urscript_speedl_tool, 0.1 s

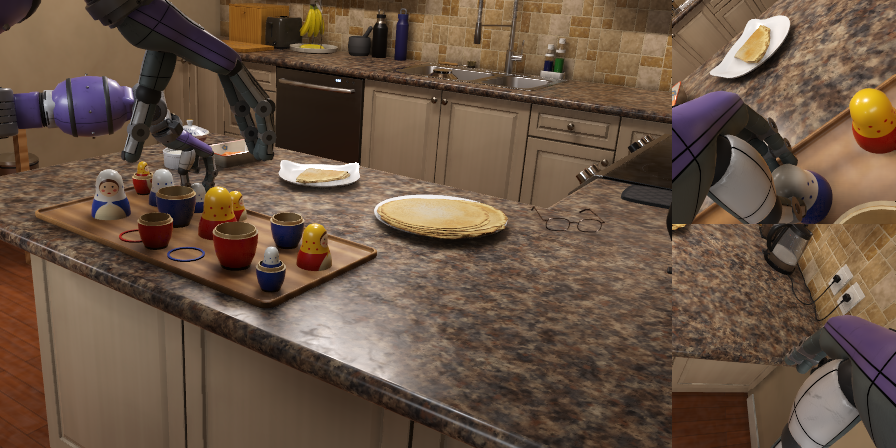R -124 168 681, 0 100 0, 93 0 36, 96, tips 15 -12 123, 21 106 124, 4 106 125, -13 107 122. L -280 470 1531, 0 100 0, -65 0 -76, 26, tips 15 -26 124, 24 -67 125, 6 -67 125, -10 -41 59. Base. Camera 523, 1 33 94, 100 -4 0

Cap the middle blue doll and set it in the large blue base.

speedl(in_tool([0.000, 0.000, 0.000, 0.00, 0.00, 0.00]), a=5) # right
rq_move(0) # right
set_thumb([0.000, 0.000, 0.000]) # right
set_index([0.000, 0.000, 0.000]) # right
set_middle([0.000, 0.000, 0.000]) # right
set_ring([0.000, 0.000, 0.000]) # right
speedl(in_tool([0.000, 0.000, 0.000, 0.00, 0.00, 0.00]), a=5) # left
rq_move(227) # left
set_thumb([0.000, 0.000, 0.000]) # left
set_index([0.000, 0.000, 0.000]) # left
set_middle([0.000, 0.000, 0.000]) # left
set_ring([0.000, -0.009, -0.012]) # left
set_base([0.000, 0.000, 0.00])
